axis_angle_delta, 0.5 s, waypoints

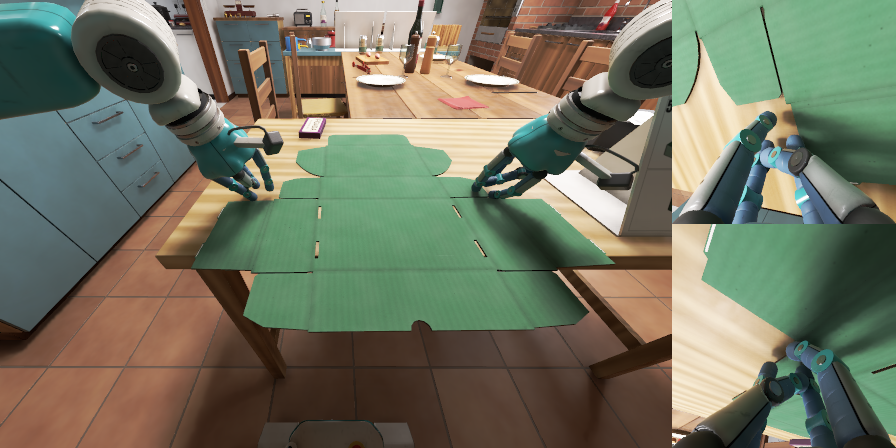R 496 -282 790, 34 11 -93, 8 99 15, 0, tips 0 19 113, 12 0 126, 0 25 131, -18 0 131. L 482 137 793, 33 -20 -92, -84 -51 -19, 0, tips 0 -18 113, 18 0 130, 0 -22 131, -13 0 130. Base. Head 0 43. Camera 159 0 1012, 73 0 -68, 0 -100 0

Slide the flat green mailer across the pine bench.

right position: -0.2 0.3 -0.6; rotation: 0.12 0.67 0.73 0.8; thumb: 0.0 0.3 -0.2; index: 3.4 0.0 0.5; middle: 0.0 -0.4 -0.1; ring: 0.0 0.0 0.0
left position: -0.3 0.2 -0.5; rotation: 0.65 0.76 0.06 0.9; thumb: 0.0 -0.2 -0.3; index: 0.0 0.0 0.0; middle: 0.0 0.2 -0.1; ring: -2.2 0.0 0.0
base: 0.0 0.0 0.0
head: -0.1 0.0
